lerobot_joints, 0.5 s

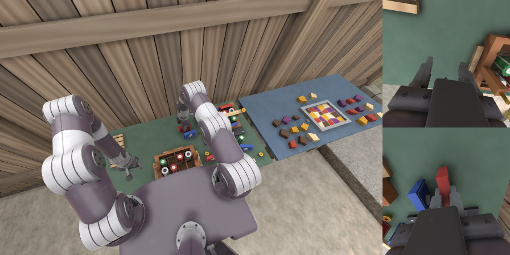R joints -7 78 -3 81 0 25 -84, 523 -135 57, 0 0 -100, 100 1 0, 19. L joints 8 46 26 120 -1 -12 -10, 313 223 100, 0 0 -100, -5 -100 0, 57. Torso joints 887. Base. Camera 9 -20 908, 49 -16 -85, -31 -95 0
{"right_j1.pos": -6.7, "right_j2.pos": 77.8, "right_j3.pos": -3.3, "right_j4.pos": 80.6, "right_j5.pos": -0.4, "right_j6.pos": 24.6, "right_j7.pos": -83.6, "right_grip.pos": 20, "left_j1.pos": 7.9, "left_j2.pos": 45.9, "left_j3.pos": 26.3, "left_j4.pos": 119.7, "left_j5.pos": -1.0, "left_j6.pos": -11.7, "left_j7.pos": -9.7, "left_grip.pos": 61, "t1.pos": 887.1, "forward.pos": 0.0, "left.pos": 0.0, "turn_left.pos": 0.0}

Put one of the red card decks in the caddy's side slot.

{"right_j1.pos": -9.4, "right_j2.pos": 60.3, "right_j3.pos": -0.1, "right_j4.pos": 99.0, "right_j5.pos": -0.6, "right_j6.pos": 20.6, "right_j7.pos": -80.6, "right_grip.pos": 13, "left_j1.pos": 7.9, "left_j2.pos": 45.9, "left_j3.pos": 26.3, "left_j4.pos": 119.7, "left_j5.pos": -1.0, "left_j6.pos": -11.7, "left_j7.pos": -9.7, "left_grip.pos": 61, "t1.pos": 887.1, "forward.pos": -0.1, "left.pos": -0.2, "turn_left.pos": 0.0}
